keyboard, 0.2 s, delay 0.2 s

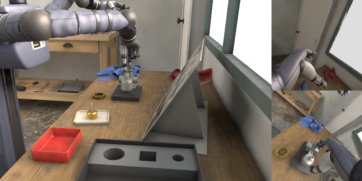R -37 252 1031, 0 100 0, 11 0 99, 68, tips 15 5 125, 24 88 125, 6 88 125, -10 40 66, -21 39 59. L -57 51 1360, 83 50 -26, -41 23 -88, 96, tips 15 12 123, 21 -106 124, 4 -106 125, -13 -107 122, -28 -104 102. Base. Camera 396, 0 33 94, 100 -1 0

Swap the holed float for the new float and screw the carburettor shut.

R> d1
